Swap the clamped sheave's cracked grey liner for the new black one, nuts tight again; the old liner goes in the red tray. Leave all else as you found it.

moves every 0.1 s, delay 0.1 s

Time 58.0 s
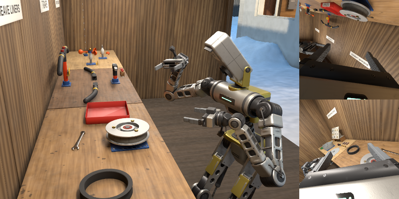C520 R523593625448507415416513553110e540653701 L548631555416507553447505415110e635684508

hold
R500497500 L500497500
R500491500e500491500 L500491500e500491500
R500483500e500483500 L500483500e501482500
R500476500e500476501 L500477500e499477499
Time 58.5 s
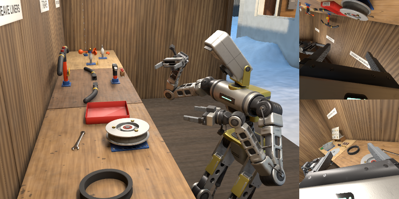C520 R523590625448507415416513553110e540651702 L548628555416507553447505415110e634683508

R500474500e499473503 L500474500e495476498
R500476500e500476502 L500476500e497478499
R500479500e500479500 L500479500e500479500
R500484500e500485497 L500484500e504482502
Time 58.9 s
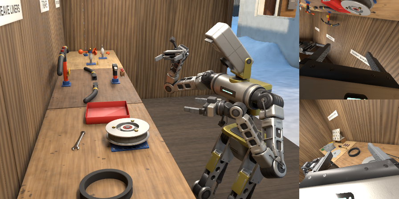C520 R523579625448507415416513553110e540640702 L548617555416507553447505415110e633673507

R500492500e501494496 L500492500e507488504
L500498500
hold
hold
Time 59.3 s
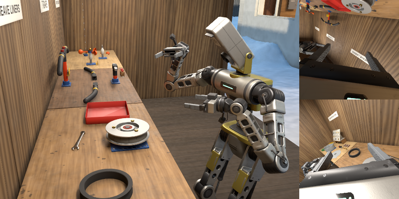C520 R523576625448507415416513553110e540636701 L548614555416507553447505415110e635667509

hold
hold
B500500498
B500500493
B499500487
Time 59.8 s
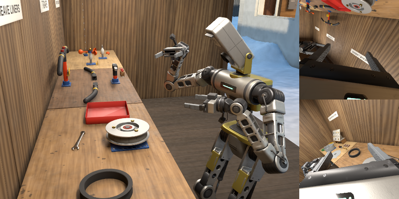C520 R523576625447507415416513553110e540636701 L548614556416507553447505415110e634667508

B499500481
B499500475
B499500469
B498500463
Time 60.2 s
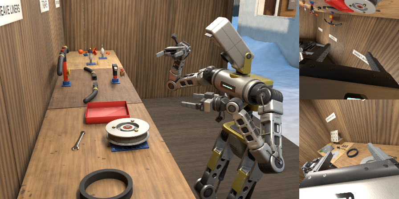C520 R524576631443507418419513558110e546636706 L546614560419507558442505418110e629667508

L500500501 B497500457
R501499501 B497500452
B498500447
B498500443
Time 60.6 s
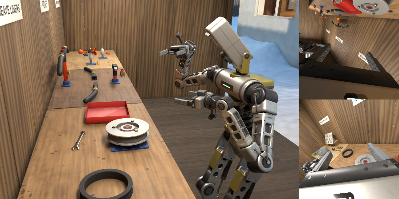C520 R528576645433507426427513567110e559636717 L541614572427507568432505427110e617667510

B497500438
L500499501 B496500434
B496501430
L500500500 B497501427
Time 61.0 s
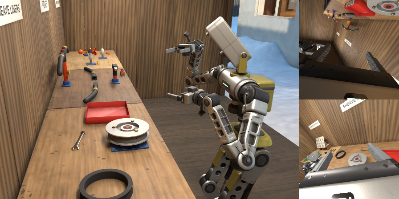C520 R538575663420507440441513580110e581636728 L536614590441507580420505440110e599667514

R500500500 B497500424
B496500422
B496500420
B496500418
